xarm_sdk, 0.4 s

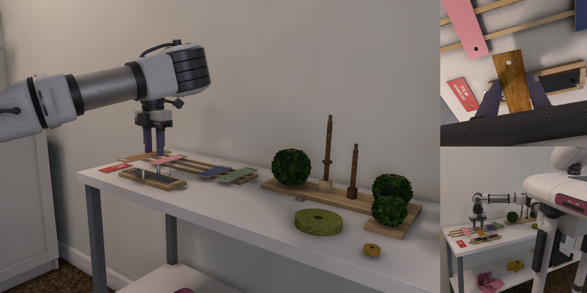R 762 159 850, -1 0 -100, -5 -100 0, 41. Base. Camera 46 -623 1105, 78 59 -23, 61 -80 0
arm.set_servo_cartesian([761.5, 158.7, 849.8, 179.9, 0.6, -2.7])
arm.set_gripper_position(317)
base.move(0.0, 0.0, 0.0)

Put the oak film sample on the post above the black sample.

arm.set_servo_cartesian([735.4, 126.4, 850.9, 179.6, 0.6, -53.3])
arm.set_gripper_position(239)
base.move(-0.1, 0.1, 0.0)
